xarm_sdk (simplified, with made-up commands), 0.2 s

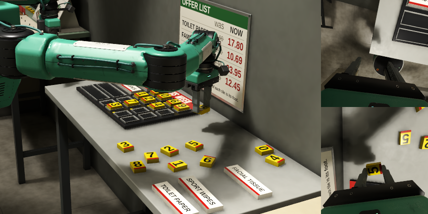R 601 -439 81, 1 0 -100, -100 -6 -1, 43. L 489 220 152, -1 0 -100, -27 -96 1, 80. Base. Camera -607 -1459 695, 66 66 -37, 71 -70 2
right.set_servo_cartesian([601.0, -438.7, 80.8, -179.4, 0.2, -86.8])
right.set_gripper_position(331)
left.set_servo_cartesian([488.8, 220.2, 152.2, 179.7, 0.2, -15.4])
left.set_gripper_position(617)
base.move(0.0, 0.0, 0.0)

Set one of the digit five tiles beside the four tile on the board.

right.set_servo_cartesian([596.2, -372.7, 75.7, -179.7, 0.6, -94.8])
right.set_gripper_position(262)
left.set_servo_cartesian([489.0, 220.3, 152.2, 179.6, 0.2, -15.4])
